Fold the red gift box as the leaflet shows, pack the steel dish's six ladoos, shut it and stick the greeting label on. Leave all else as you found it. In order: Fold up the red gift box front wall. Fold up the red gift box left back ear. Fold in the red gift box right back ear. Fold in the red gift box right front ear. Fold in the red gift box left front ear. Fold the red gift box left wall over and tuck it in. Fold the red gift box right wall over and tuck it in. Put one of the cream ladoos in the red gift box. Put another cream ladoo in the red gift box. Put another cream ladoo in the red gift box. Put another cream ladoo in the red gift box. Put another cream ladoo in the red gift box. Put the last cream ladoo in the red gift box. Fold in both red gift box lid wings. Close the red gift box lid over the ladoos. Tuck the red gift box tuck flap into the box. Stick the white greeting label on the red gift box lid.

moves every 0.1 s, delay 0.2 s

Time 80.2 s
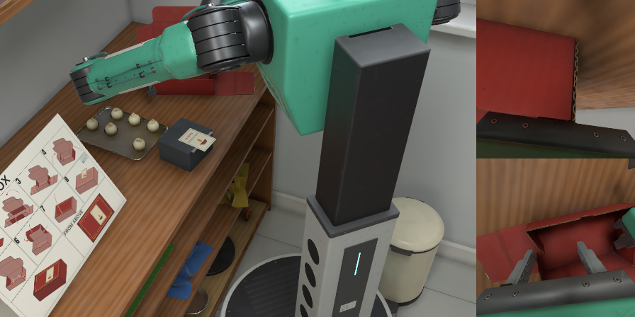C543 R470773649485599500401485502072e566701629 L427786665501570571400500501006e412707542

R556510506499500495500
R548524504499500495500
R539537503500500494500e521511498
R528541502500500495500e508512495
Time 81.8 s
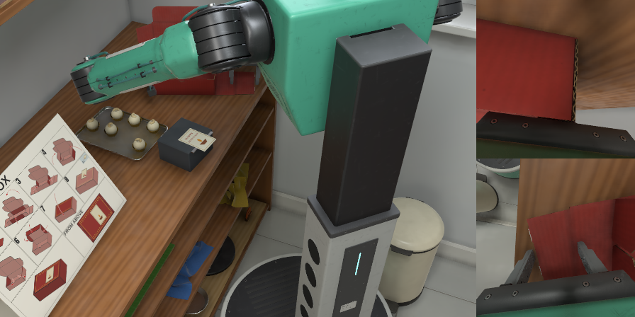C543 R502792653498600500400498500073e589707634 L427786665500570571400500501006e412707543

R501498500
R504501500
R501503499
R495502500
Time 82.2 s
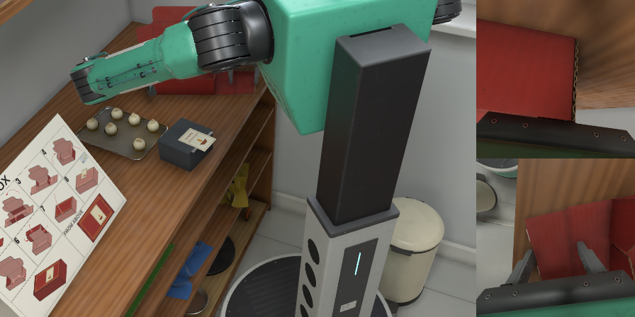C543 R502792653497600500400497500072e589707634 L427786665500570571400500500006e412707542

R494500500500500496500
R494498500500500492500
R495497499500500490500
R495497499500500490500
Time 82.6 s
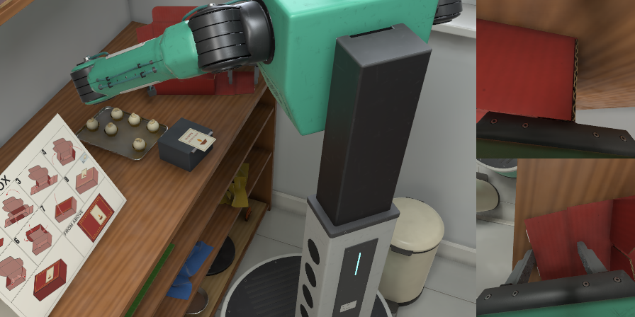C543 R502791653503600500400503500073e585706633 L427786665500570571400500500006e412707542

R494497499500500490500
R494496499500500493500
R492491499500500505500e505495505
R490485499500500518500e532497512
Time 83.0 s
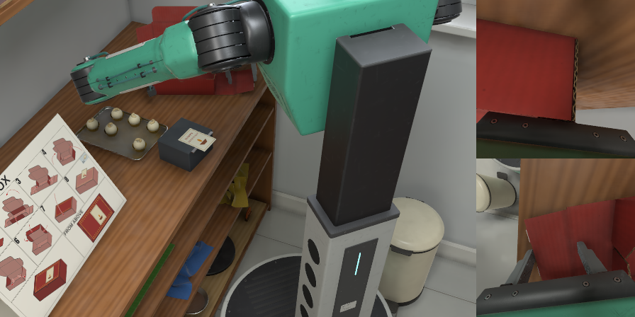C543 R501790653517599500401517500072e578705632 L427786665500570571400500500006e412707542

R490479500500500525500
R489479499500500527500
R488482499500499527500
R488485499500499525500
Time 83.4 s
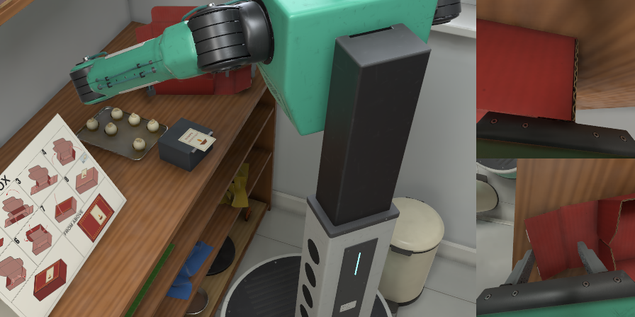C543 R499784653493600500400493500073e588704635 L426786665500570571400500500006e412707542

R490489500500500517500
R490491500
R485487500500500501500
R479481500500500497500
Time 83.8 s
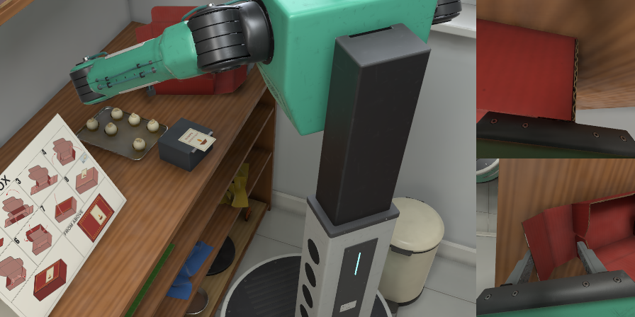C543 R494778653465594500406465500072e602707635 L426786665500571571400500500006e412707542

R473476499500500495500e464483506
R468477499500500493500
R464481500500500492500
R465489499500500492500
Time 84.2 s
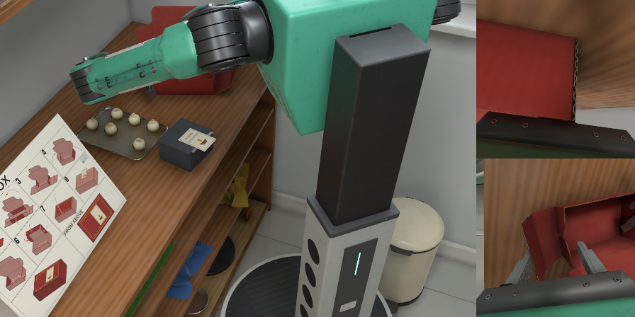C543 R485770653470595500405470500072e594703637 L426786665500571571400500500006e412707542

R478494500500500495500
R492498500500500498500
hold
hold
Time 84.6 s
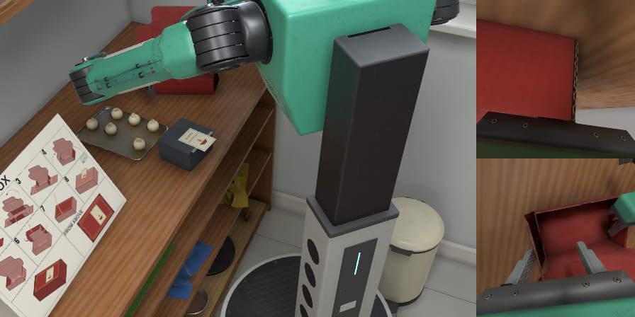C543 R473766653480598500402480500072e574697635 L426786665500571571400500500006e412707542

hold
R517497499500500496460
R535494499500500493460
R549493501500500491461e532492513
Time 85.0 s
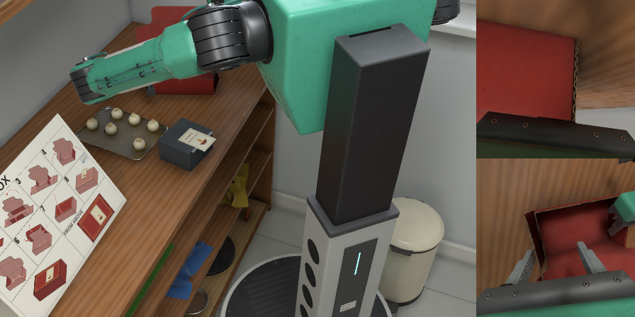C543 R473766653480598500402480500072e574697635 L426786665500571571400500500006e412707542

R555496501500500491500e536492513
R557502501500500493500e542497510
R554510500e546503505
R550519500e544508500
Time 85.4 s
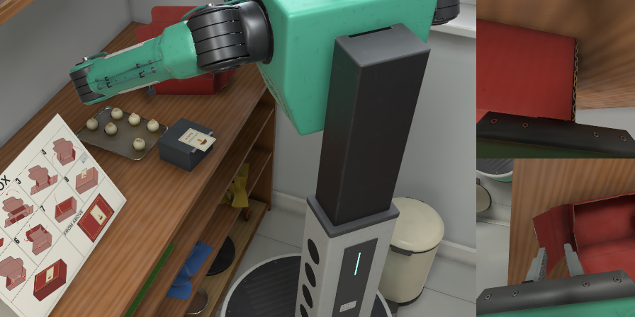C543 R494764653492600501400492500030e587695640 L426786665500571571400500500006e412707542

R541526500499500501500e538511496
R519532500499500504500e521515493
R496531500500500507500
R476520500500500510500
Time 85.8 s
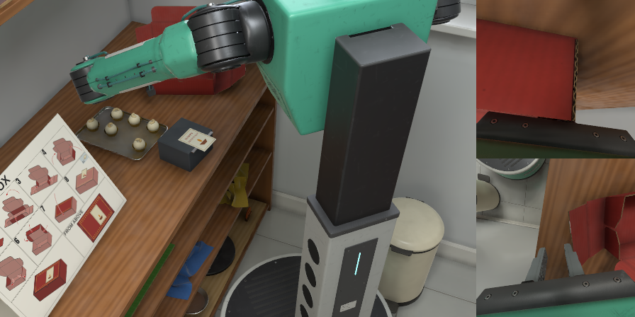C543 R513772653492600500400492500030e606698640 L426786665500571571400500500006e412707542

R465505500500500511500
R462490500500500513500
R463483500501500514500
R463484500501500513500e489502498
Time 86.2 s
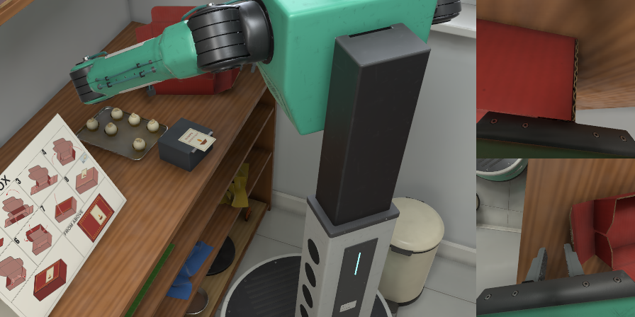C543 R502778653478597500403478500030e604704637 L426786665500571571400500500006e412707542

R461491500500500512500e482503497
R466496500500500509500 L503509500
R472500500500500506500
R476508500500500504500
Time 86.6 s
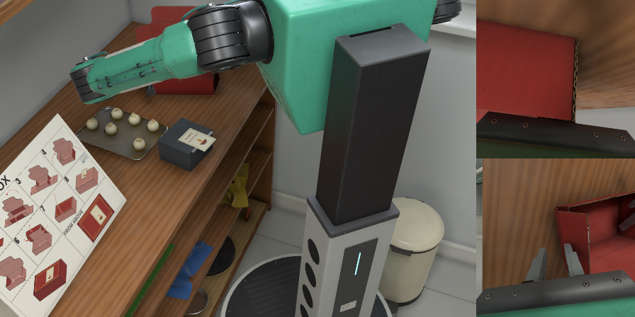C543 R487773653461592500408461500030e599705636 L426786665500571571400500500006e412707542

R481514500500500501500
R488518500500500496500
R494517499500500492500
R499511499501500493500
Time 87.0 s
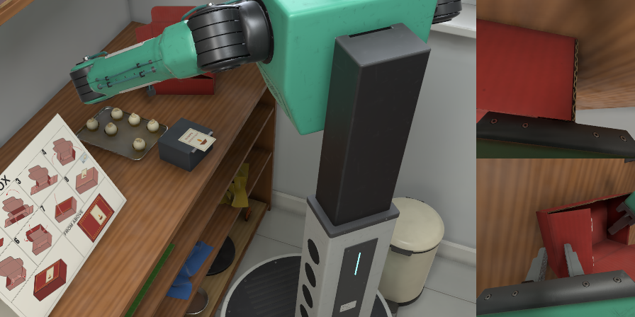C543 R477778653459591500409459500030e588708633 L426786665500571571400500500006e412707542

R501504500
R502501501
hold
hold
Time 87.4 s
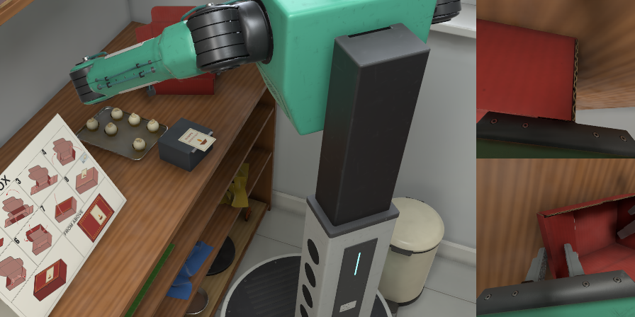C543 R476780653464593500407464500030e584708632 L426786665500571571400500500006e412707542

R501503502503500496500
R502505503507501492500
R502507503512502487500
R501507504515502485500e472489498
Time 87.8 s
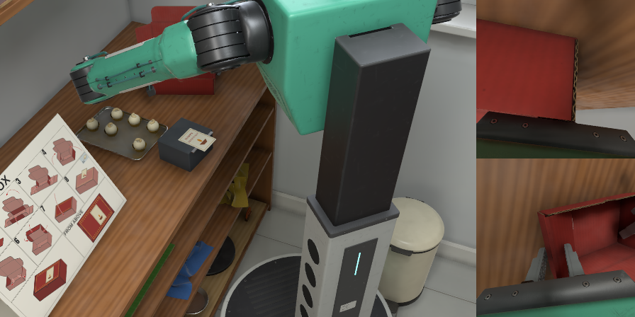C543 R476781653467594503405467499030e583707632 L426786665500571571400500500006e412707542

R501505507519503487500
R503505510523503491500
R503504510524503493500
R503504509524503494500
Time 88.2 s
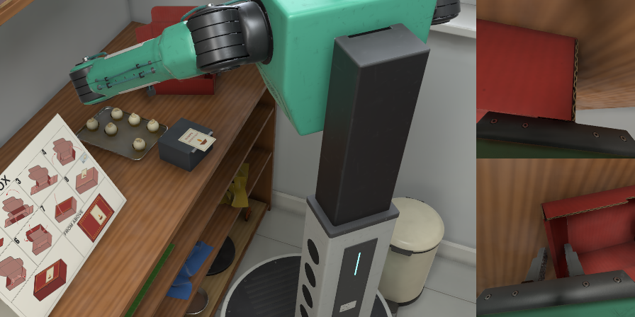C543 R477784656486595528401486497030e574704631 L426786665500571571400500500006e412707542

R503503509523503494500
R503502508522503494500e479502488
R502501507519503496500
R501500506514502497500
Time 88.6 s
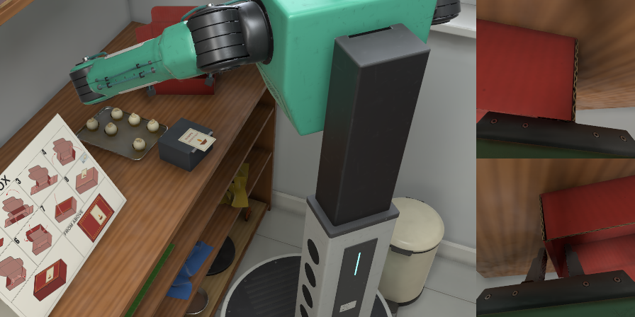C543 R478785660495581559400496498030e567704628 L426786665500571571400500500006e412707542

R502500503507501498500
hold
hold
R501500500500500500476
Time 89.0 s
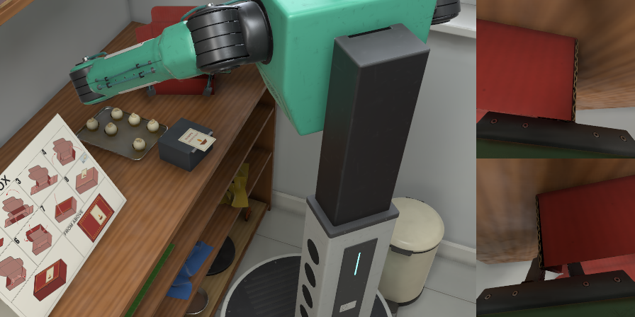C543 R478785661500570572400500500030e562705624 L426786665500571571400500500006e412707543

hold
hold
hold
L502509500503500500500
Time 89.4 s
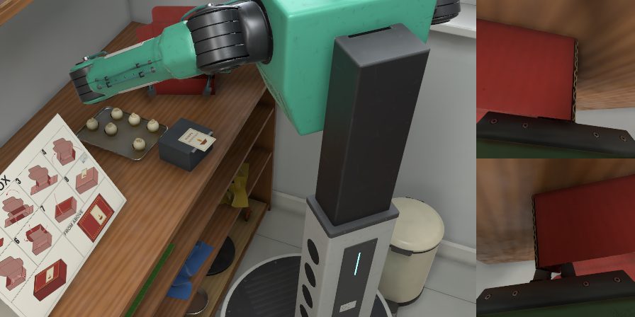C543 R478785662500569572400499500007e561705624 L427786665500571570400500500007e412707543

hold
R500503500
R501507500
R502512501
R502516501
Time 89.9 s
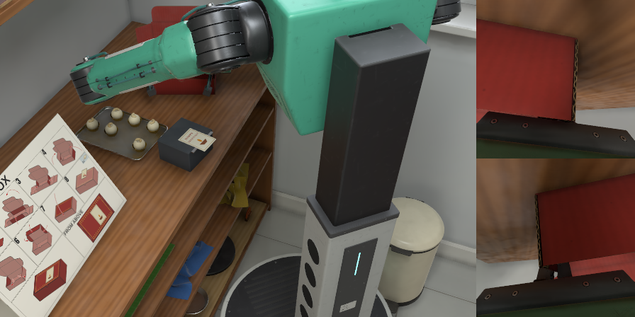C543 R478785662500569572400500500006e561705624 L427786665500571571400500500006e412707543

R502518501
R502518501
R502519501
R502518502
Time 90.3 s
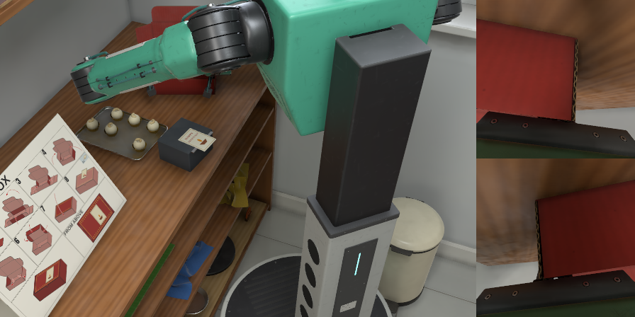C543 R478787662500569572400500500007e561707623 L427786665500571571400500500006e413707543

hold
hold
R502508503 L502504500
R503500502e501498503 L502500499
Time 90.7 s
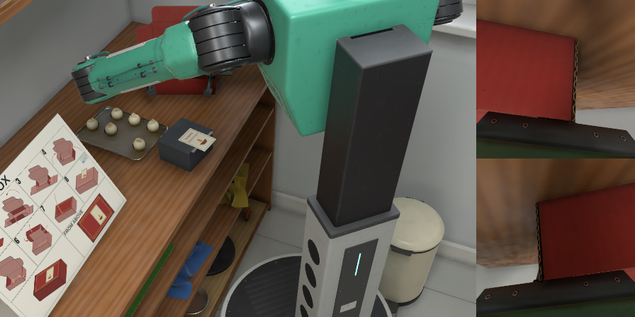C543 R478788661500571570400500500006e561707622 L427786665500571571400500500006e413707543

R506498498504500500500 L506499496
R512498493504501500500 L512499492503501500500
R521499483503502500500 L521499483502502500500
R526500476503502500500 L527500478501503500500
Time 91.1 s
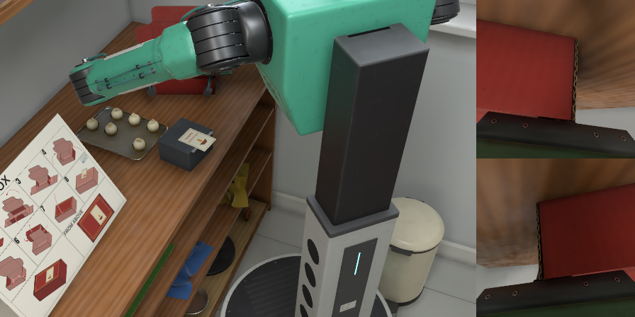C543 R478788661500571570400500500006e562706624 L427786665500570571400500500007e412708541

R528500474502503500500e517505504 L529501476501503500500
R527501474502503500500e515504504 L528501477501503500500
R522501480 L522501482501503500500
R515502486501502500500 L516502488
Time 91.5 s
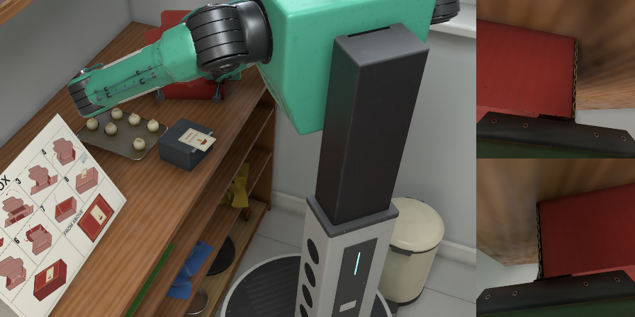C543 R488787653502570571400500503006e569708627 L436785657502570572400500502007e412712534

R509502494 L509502494
R504502498
hold
hold
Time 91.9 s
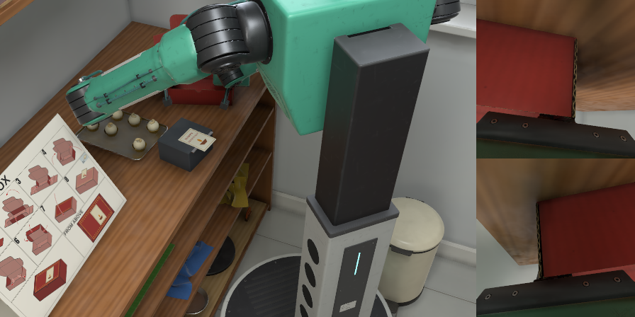C543 R494787646504570571400500505006e574709628 L442785652503570572400500505006e412713530

R502501500501500500532 L502501498501500500540
R502500500 L503500498501500500540
R502499500 L503499499501501500540
R501497499 L502497499
R501490496496500500500 L501490497496500500500
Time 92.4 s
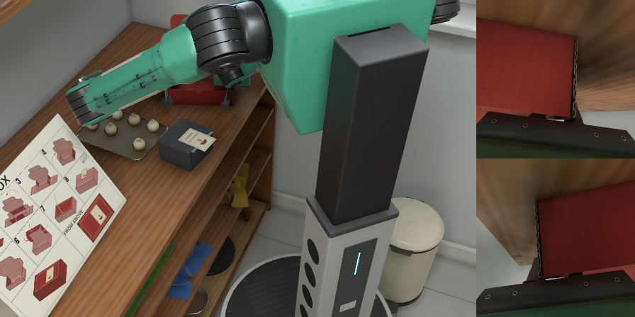C543 R494787646504571571400500505038e574709628 L442785652503570571400500505034e412714530

R501480492489500501500 L501482493491499501500e489478511
R501472490484500501500 L500475491487500501500e487471515
R502469488483499501500 L501473488484500501500
R505468489485495501500e518483516 L500472483482500501500
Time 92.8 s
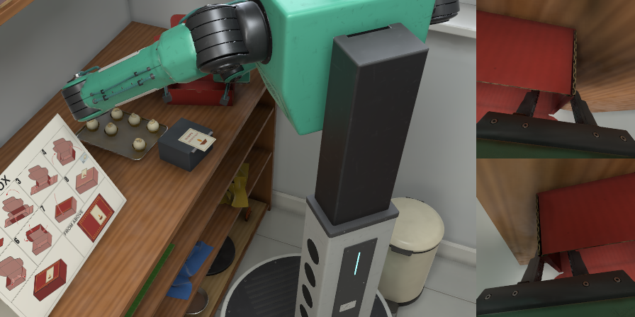C543 R494783645504575566400500505038e576707630 L442782650503574567400500505052e409709531

R510469491489491502500e523482517 L499474476483499501500
R515477496497487502500e528484515 L497485464487497500500
R519484499504484502500e530486512 L494495453491496500500
R520488500507482502500e530486511 L493502448493496500500
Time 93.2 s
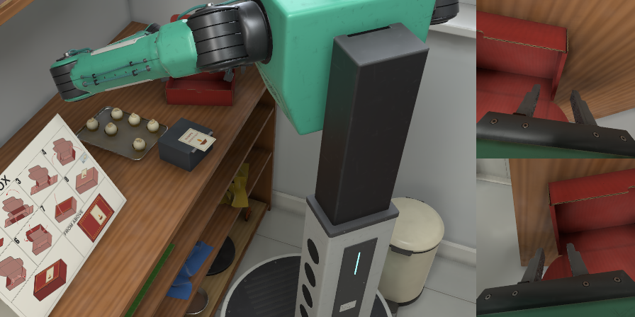C543 R496770641499588548400499498038e584700637 L442771644502588548400500504052e404698535

R520488501507482502500 L492503448494495500500
R520489502507482502500 L493504449495495499500
R521489502507482502500 L493505449495495499500
R520489501508483502500 L493505449495496500500
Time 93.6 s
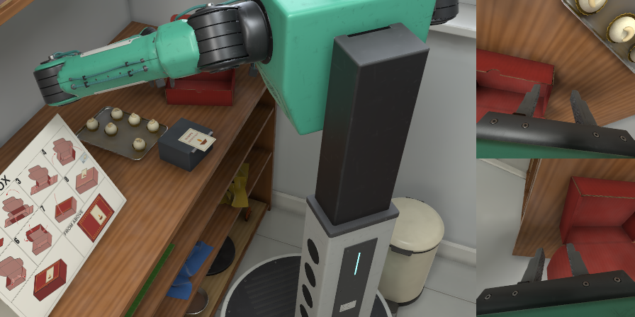C543 R504764641483584552404497473038e598693642 L439770623499593538400500498052e398694522

R520489503508484502500e532484504 L493504450495496500500e493485470
R520488519509490504500e532485503 L494503455496496500500e495485474
R519488536509498506500e532489500 L495502464497496500500e496488480
R516492543508506506500e522497498 L498502480
